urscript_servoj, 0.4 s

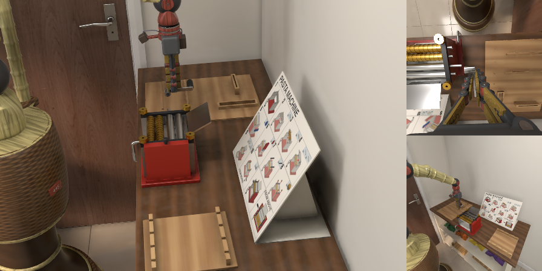R joints -30 5 30 87 0 57 1, 516 276 173, 0 -1 -100, -49 87 -1, 5. Torso joints 147. Base. Camera 1322 -1213 1026, -37 77 -52, 91 41 -5
servoj([-0.5162, 0.0890, 0.5295, 1.5185, -0.0052, 1.0026, 0.0118])
rq_move(246)
set_torso([0.147])
set_base([0.000, 0.000, 0.0000])

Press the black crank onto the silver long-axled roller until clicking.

servoj([-0.5071, 0.1154, 0.5717, 1.5376, 0.0050, 0.9100, -0.0030])
rq_move(254)
set_base([0.000, 0.000, 0.0003])
